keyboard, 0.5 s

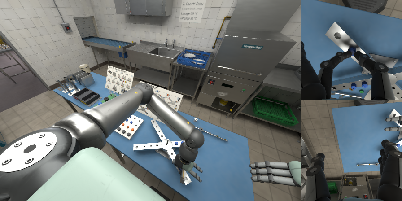R 450 451 51, 0 100 0, -86 0 50, 126, tips 0 -75 145, 23 74 147, 0 74 147, -23 74 147. L 178 693 158, 7 100 -4, -91 8 41, 5, tips 0 15 144, 23 -101 131, 0 -8 144, -23 -102 130. Base. Head 30 43. Camera 786, 0 69 73, 100 0 0

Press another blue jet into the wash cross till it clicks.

L> a1 f5 x5 thumb 0 -8 -2 index 0 12 10 middle 0 10 -4 ring 0 10 9
